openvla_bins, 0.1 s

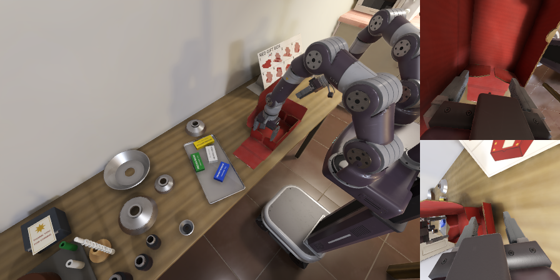R 532 -262 1126, -71 44 55, 58 -10 81, 59. L 278 -37 983, 0 61 79, 73 54 -42, 93. Base. Camera 844, -1 -61 -79

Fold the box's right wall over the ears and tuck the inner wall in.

133 131 140 118 122 133 160 128 128 128 128 128 128 253 128 128 128
